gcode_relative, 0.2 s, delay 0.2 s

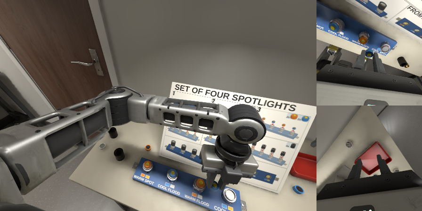R 500 -481 93, 1 0 -100, -53 -85 0, 44. L 277 -99 109, -22 -2 -98, 15 -99 -1, 23. Base. Camera 121 22 506, 71 20 -67, 27 -96 0

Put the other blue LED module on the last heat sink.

T2 G91 G1 X1.9 Y-15.9 Z-12.0 A-0.1 B0.1 C1.0 S16.8
